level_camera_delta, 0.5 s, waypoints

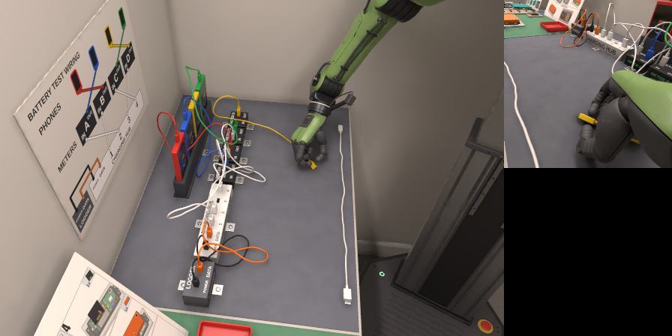R 169 821 787, 22 87 -43, -84 -6 -54, 7, tips 17 31 107, 18 62 108, 6 43 74, -10 40 66. Base. Camera 824, 0 73 69, 100 0 0

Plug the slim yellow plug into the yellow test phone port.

R500506498502508495501t500500500i500500500m500500500r500500500 B500500500
